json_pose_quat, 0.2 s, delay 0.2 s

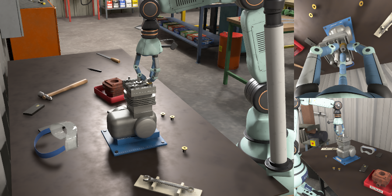R 373 145 273, 0 0 -100, 11 99 0, 24, tips 0 -20 146, 17 10 146, -17 9 146. Base. Camera -22 1242 711, 32 -86 -41, -94 -34 0
{"arm": {"position": [0.373, 0.145, 0.273], "rotation": [0.002, 0.055, 0.998, 0.001], "gripper": 0.024, "thumb": [0.000, -0.020, 0.146], "index": [0.017, 0.010, 0.146], "middle": [-0.017, 0.009, 0.146]}, "base": [0.000, 0.000, 0.000]}

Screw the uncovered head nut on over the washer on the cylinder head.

{"arm": {"position": [0.373, 0.146, 0.270], "rotation": [-0.001, -0.412, 0.911, 0.000], "gripper": 0.025, "index": [0.018, 0.010, 0.146], "middle": [-0.018, 0.010, 0.145]}}
